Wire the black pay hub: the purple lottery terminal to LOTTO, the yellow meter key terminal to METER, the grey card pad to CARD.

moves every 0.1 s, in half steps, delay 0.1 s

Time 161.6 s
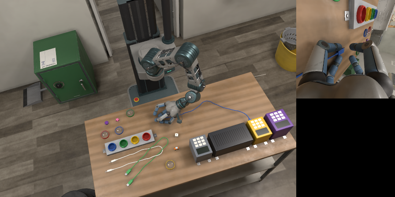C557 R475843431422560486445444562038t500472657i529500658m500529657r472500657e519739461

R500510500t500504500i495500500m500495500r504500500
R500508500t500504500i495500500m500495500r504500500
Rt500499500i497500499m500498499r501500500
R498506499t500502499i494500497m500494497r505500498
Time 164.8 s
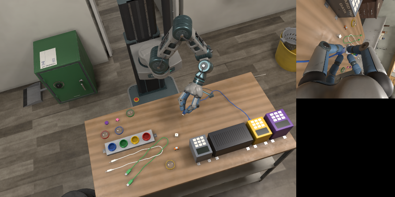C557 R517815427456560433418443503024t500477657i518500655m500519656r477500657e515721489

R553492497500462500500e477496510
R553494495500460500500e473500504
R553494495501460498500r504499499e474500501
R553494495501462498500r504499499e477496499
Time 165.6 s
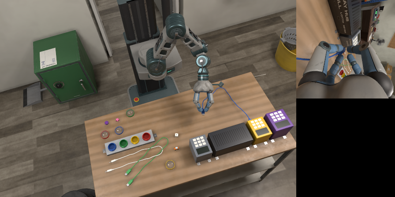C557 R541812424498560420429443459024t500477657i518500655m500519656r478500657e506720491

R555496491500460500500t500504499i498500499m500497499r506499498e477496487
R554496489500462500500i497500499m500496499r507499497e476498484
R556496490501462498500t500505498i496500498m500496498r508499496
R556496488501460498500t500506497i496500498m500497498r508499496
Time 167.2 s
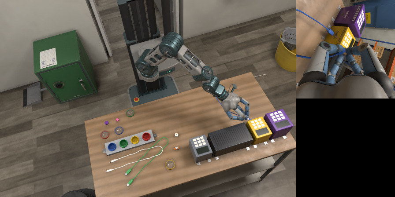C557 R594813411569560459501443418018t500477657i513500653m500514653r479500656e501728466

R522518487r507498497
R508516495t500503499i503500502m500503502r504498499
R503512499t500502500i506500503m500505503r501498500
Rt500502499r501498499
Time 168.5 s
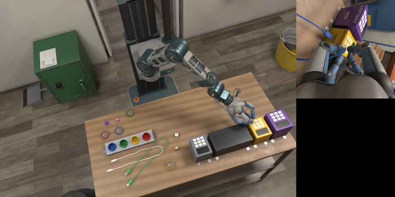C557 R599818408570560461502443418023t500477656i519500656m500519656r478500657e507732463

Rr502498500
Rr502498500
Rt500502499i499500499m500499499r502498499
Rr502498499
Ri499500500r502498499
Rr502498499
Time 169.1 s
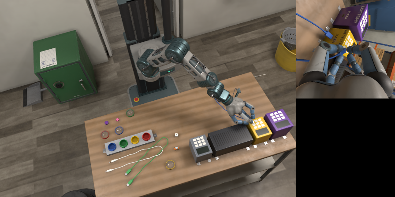C557 R599818408570560460502443418021t500478656i518500655m500518655r478500656e507733463

Rt500504499i496500499m500496499r507498498
Rt500505498i495500498m500496498r508498497
Rm500496498r508498497
Rm500498499r508498497
R500504500r508498497
R500502500r508498497
R499498502r508498496
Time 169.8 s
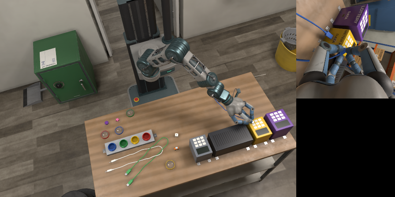C557 R599818408570560460502443418017t500478656i513500653m500514653r479500656e507733463

R499492502r508498496
R497488514r508498496
R491486533t500503499i503500501m500503501r504498498
R478488556500508500500t500501500i506500502m500506503r501498500
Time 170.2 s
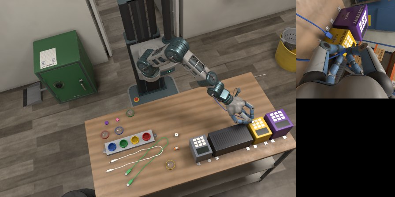C557 R599817409570560461502443418017t500478656i513500653m500514653r478500656e506731464

R465490572500518500500r501498500
R447498574500526500500t500502499i503500501m500503501r503498499
R426508557500532500500t500503499i499500500m500499500r505498498
R413514535499536502500t500504498i498500499m500498499r506498497
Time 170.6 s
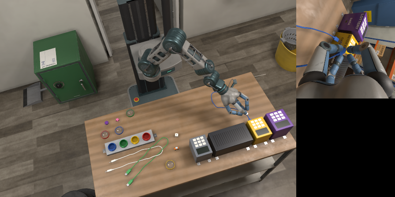C557 R592816422565560454494444418023t500477657i518500655m500519655r477500657e504725474

R410518516497538501500i497500499m500497499r507498497
R412520504497538501500t500505498i497500498m500496498r508498497
R412522494498538499500i496500498m500496498r509498496
R411524485500538500500i497500499r509498497e513510516
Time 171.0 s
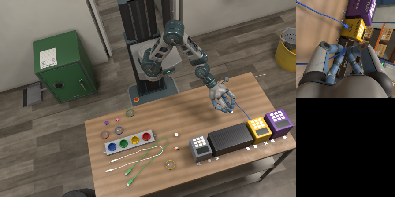C557 R573819427551560439473443422019t500478656i516500654m500516654r478500656e505722483

R411524480499538502500r508498496e506516511
R413526470499536502500r508498497e506524502
R419532460499534502500r508498497e512530492
R436538449499530502500t500504499i502500501m500501501r506498498
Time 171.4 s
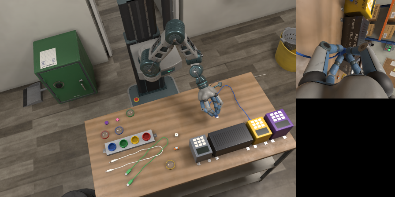C557 R554824423534560427454443432017t500478656i513500653m500514653r478500656e506725485

R462540444500522500500t500502499i505500502m500505502r502498499
R485538449500512500500i506500502m500506502r501498499
R500530457i504500502m500504502r502498499
R505520472t500503499i501500500m500500501r505498498
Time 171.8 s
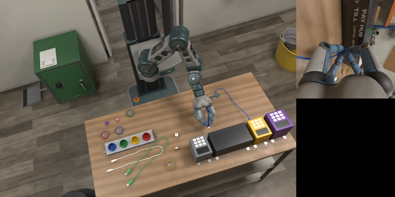C557 R545832411521560423444443440021t500477657i517500655m500517655r477500657e511731480

R503508486i498500499m500498499r506498497
Ri499500499m500499499r505498498
Rt500502499i501500500m500501500r503498499
Ri502500501m500502501r502498499
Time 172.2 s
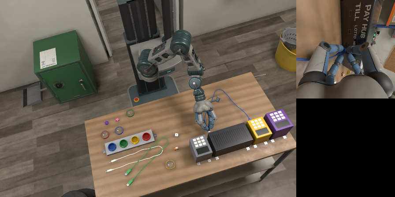C557 R546835408521560423444443440021t500477657i517500654m500517655r477500656e513734477

R501500498r502498499
R507502492502498501500r503498499
R514504482504498501500r503498499
R512504479504498501500t500501500r504498499
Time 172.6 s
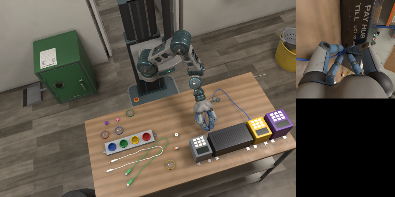C557 R546835407521560423444443440022t500478656i518500655m500519655r476500657e512734476

R508502484r504498499
R506502491r504498499
R501500496r503498499
Rt500502499r503498499
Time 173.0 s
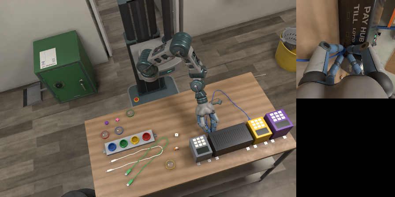C557 R548836404521562424445443439023t500477657i519500655m500519655r477500657e512734473

Rr503498499
Rr503498499
Rr503498499
R501498498500502500500r503498498
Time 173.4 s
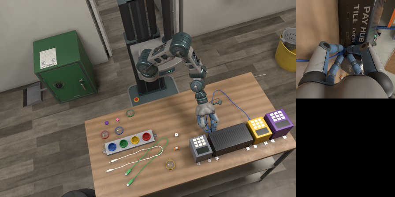C557 R548836404522562424445443438023t500477657i519500655m500519655r477500657e512734473

R501498496500504500500r503498498
R502500494r503498499
R503500493r503498499
Rr503498499
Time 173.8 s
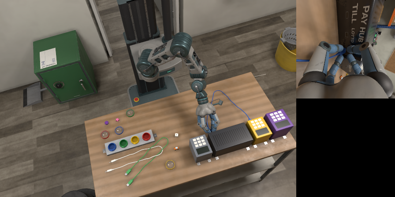C557 R549836403520562424444443439023t500477657i519500655m500519655r477500657e513734473

R501500496r503498499
R500500494r503498499
R500500494r503498499
Ri499500500m500499500r505498499
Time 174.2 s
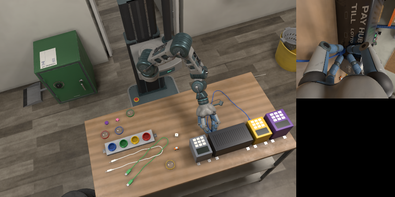C557 R549835402520562424444443439023t500477657i519500655m500519655r477500657e512734473

Ri500500501m500501500r503498499
Rt500502499i499500499m500499499r504498498
Ri501500500m500501500r503498499
Rt500503499i499500499m500499500r505498498
R501500496t500506498i494500498m500494498r510498496
R500502494t500508497i490500496m500491496r514498494
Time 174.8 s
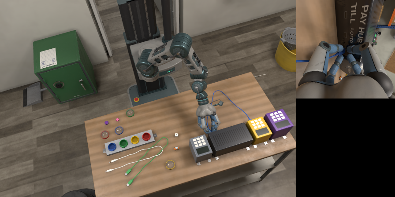C557 R549835402520562424444443439022t500477656i518500655m500519655r477500657e512735472

R502502490t500509496i490500495m500490495r515498493
R501502487t500510495i491500494m500491494r518498491
R501500486t500512494i490500494m500490494r520498489
R502500484498500499500t500514493i488500493m500488493r523498487
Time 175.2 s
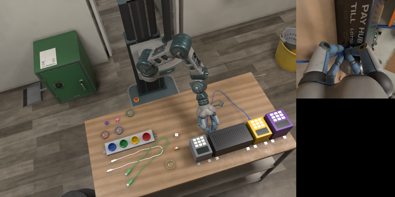C557 R549836401520562424444444439013t500479656i510500652m500511652r479500656e512735472

R503500482494500498500t500516492i486500491m500486491r526498485
R503500482491500496500t500517491i484500489m500484489r528498483
R502500484491500496500r528498483
R501500487491500496500r528498483
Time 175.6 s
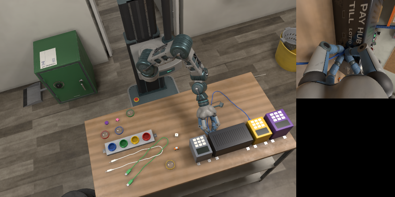C557 R549836399521560423444443440011t500479655i509500651m500509651r480500655e513736471

Rr528498484
R501498486498500499500r528498484
Rr528498484
Rr528498484
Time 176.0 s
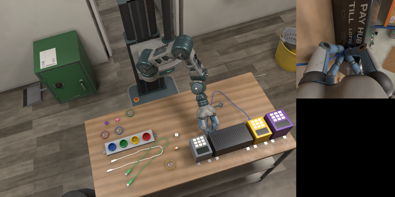C557 R549836399522558422444442441011t500479655i509500651m500509651r480500655e514737471

Rm500485490r528498484
Rr528498484
Rr528498484
R502500490t500509496i492500495m500492495r515499493
R501500498t500499500i499500500m500500499r501500500
R500504506492502499500t500498500i502500500m500502500r498500500
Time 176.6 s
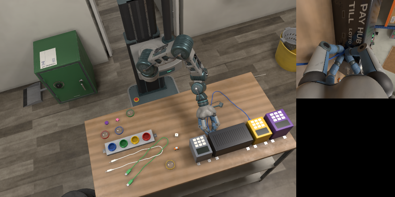C557 R549836399522558422444442441012t500479655i509500651m500510651r479500656e514737471

R496510516483502495500
R493516523477500493500
R493518529473498492500
R494516528471500491500
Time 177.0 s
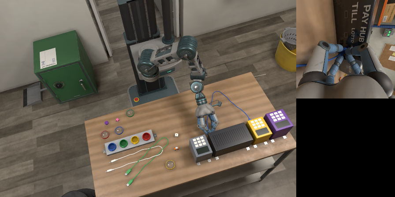C557 R549837402523548415441437449017t500476656i512500651m500512651r477500656e520743475

R494514526471500491500i502500500m500501500
R496510520479500494500t500499501i509500503m500508503r498500501
R498506512488498498500t500498502i511500505m500511505r497500502
Rt500497502i511500505m500511505
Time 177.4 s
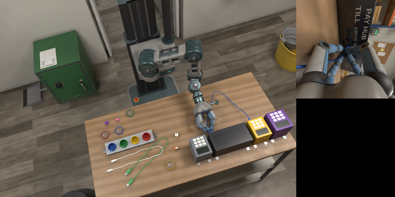C557 R548840407525532409438433459021t500476656i516500653m500516653r476500656e529759484

Ri508500503r498500501
Ri505500502m500505502r498500500
Rt500506500i496500501m500497501r506500500
R498502499t500512500i490500501m500490501r512500500
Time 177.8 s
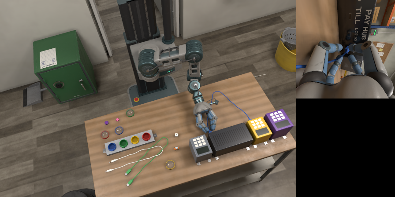C557 R548840407526531409438433460032t500474657i526500657m500525657r474500657e530761485

Rt500512500i488500500m500489500r512500500
R498502499t500503499i497500499m500496499r503500499
Rt500508496i487500494m500487494r513500494
Rt500503500i496500500m500495500r504500500
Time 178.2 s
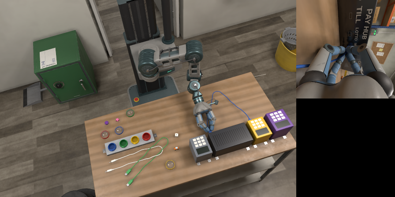C557 R547840407526531408438433460012t500485657i516500657m500516657r484500657e530761485

Rt500508497i487500494m500488494r513500494
R502498494t500517489i474500482m500475482r526500482
R503496486t500522486i469500477m500469477r532500476
R504496484t500516491i477500485m500478486r524500484
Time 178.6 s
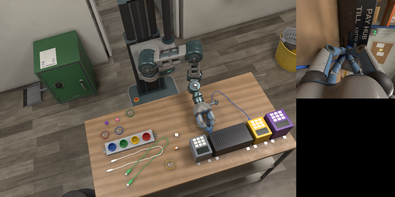C557 R548840407526531409438433460000t500490655i509500655m500509654r490500655e530761484

R502500479t500512494i482500489m500483490r519500489
R504500474t500513493i481500488m500482489r520500488
R503502469i480500487m500481488r521500486
R504502467t500514492i479500487m500480487r522500486
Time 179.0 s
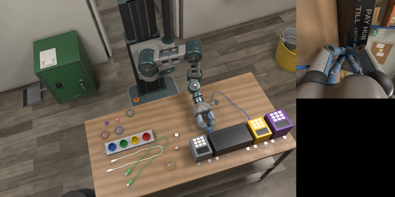C557 R548840407526531409439432459001t500490655i509500655m500509654r489500655e529760484

R505502465t500515491i478500486m500479486r523500485
R505502465t500516491i477500485m500478486r524500484
Rt500516490i476500484m500477484r525500483
Rt500517490i475500483m500476484r526500482
Rt500518489i474500482m500475483r527500481
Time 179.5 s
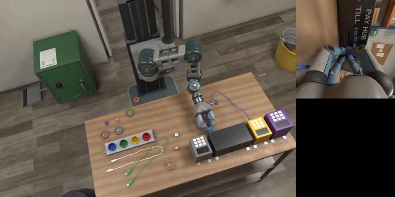C557 R548840406527531409439432459000t500490655i509500655m500509654r490500655e529760483

Ri474500481m500474482r528500480
R503502471t500519488i473500480m500473481r529500479
R502500484i472500479m500472480r530500478
R502500494t500520487i471500478m500471479r531500477
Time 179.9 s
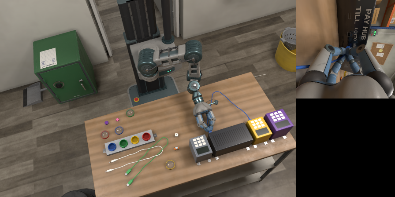C557 R548839406527531409439433459000t500490655i509500655m500509654r490500655e529760483

R502500501t500521486i470500477m500471478r532500476
R500500504i469500476m500470477
Rt500518489i473500481m500474482r528500480
Rt500515492i478500486m500479487r523500485
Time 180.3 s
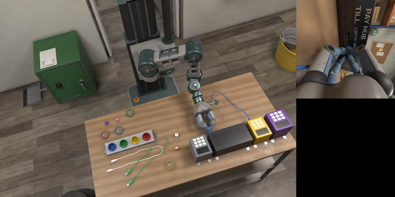C557 R547840407526531408438433460000t500490655i509500655m500509654r490500655e529760485

R501500503t500511494i483500490m500484491r518500489
Rt500508496i489500494m500490494r513500493
R502500501t500505497i492500495m500493496r509500495
R500498500t500499499i499500498m500500499r502500498
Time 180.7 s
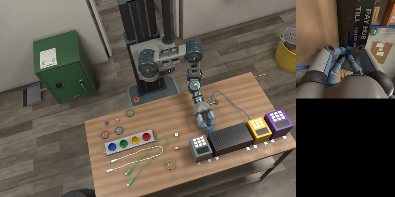C557 R547840407526531408438433460001t500489656i509500655m500509655r489500656e530761485

Rt500487501i513500501m500513502r489500501
R498496499t500480502i522500503m500522503r479500502
R497496501t500482502i521500503m500521503r479500502
R497498503m500513501r487500501
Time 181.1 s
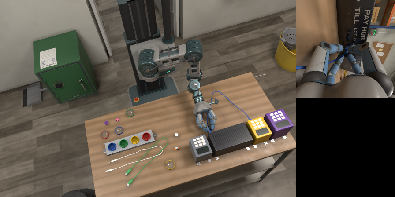C557 R548839407526531409438433460031t500474657i524500657m500524657r476500657e529760485

R498498506
R495490519
R489478532
R487456538500502500500
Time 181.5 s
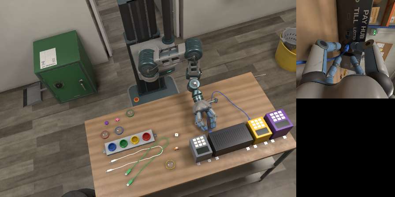C557 R547838410526531409438433459046t500467658i533500658m500533657r467500658e529759487

R485434533500504500500
R466420526504512501500
R442416516506518502500e420400512
R421426505508522501500e389416498
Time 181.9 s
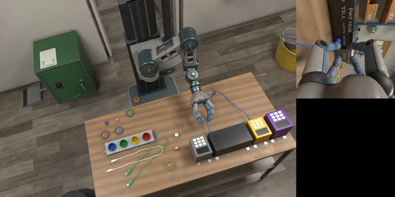C557 R541824417521533408436433462046t500467658i533500658m500533657r467500658e523746493

R408440494508526501500e384434489
R401456478510528502500e397450479
R400470465510528502500e412460472
R399480456511530500500
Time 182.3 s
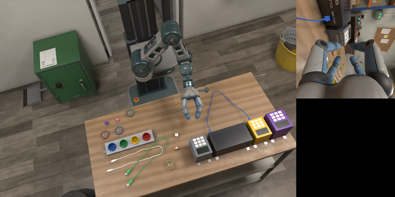C557 R522812414505539408431435469046t500467658i533500658m500533657r467500658e500731492

R400488453511530500500
R403492447511530500500
R401496444510530497500
R404500443510530497500
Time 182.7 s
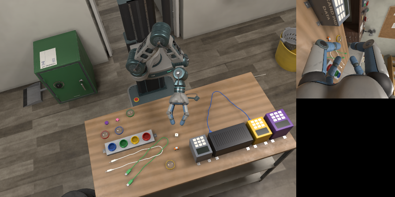C557 R500810404485546412425437480046t500467658i533500658m500533657r467500658e488725484

R405504441510530497500
R407510440510530495500
R407516440510530495500
R409522441510528495500
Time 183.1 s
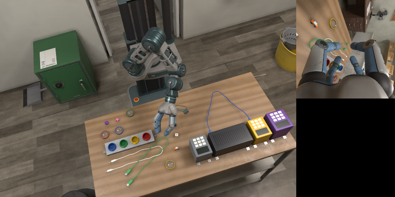C557 R480812392468552421420440492046t500467658i533500658m500533657r467500658e479724475

R412526440510526495500
R412534440508526495500
R416538441506524496500
R424542442506522496500
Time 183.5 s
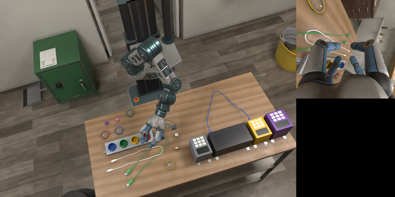C557 R461818379455559433418443504046t500467658i533500658m500533657r467500658e474727464

R432542448506520496500
R446538457504514495500
R460528469501508496500
R479514483501504498500
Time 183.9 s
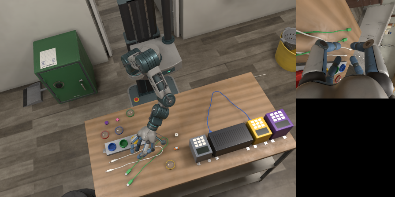C557 R447827369449563441418445513046t500467658i533500658m500533657r467500658e471734452

hold
R502502501
hold
R500500500
